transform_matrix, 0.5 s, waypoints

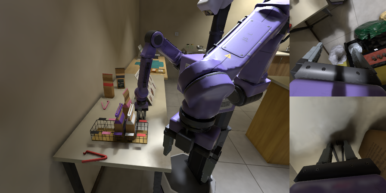R 387 -174 833, 0 0 -100, 98 -22 0, 38. L 440 419 1137, 0 0 -100, -51 86 0, 94. Base. Camera 610 603 1440, -27 -84 -47, -96 29 2
right matrix: 0.216 0.976 0.000 0.387 0.976 -0.216 0.002 -0.174 0.002 0.000 -1.000 0.833; gripper: 0.038
left matrix: -0.857 -0.515 0.003 0.440 -0.515 0.857 -0.001 0.419 -0.002 -0.002 -1.000 1.137; gripper: 0.094
base: 0.000 0.000 0.000

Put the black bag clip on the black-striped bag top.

right matrix: 0.216 0.976 0.000 0.387 0.976 -0.216 0.002 -0.173 0.002 0.000 -1.000 0.833; gripper: 0.029
